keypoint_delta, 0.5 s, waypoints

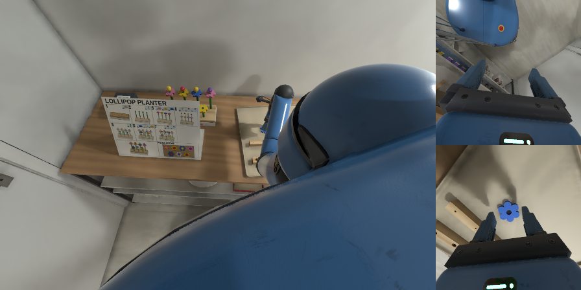R 259 739 554, -9 100 4, 42 0 91, 56. L -238 750 -103, 0 100 0, -82 0 -58, 94. Base. Camera 794, 0 87 50, 100 0 0

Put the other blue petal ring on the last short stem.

R500505500500501500500501500 L500500500 B500500500
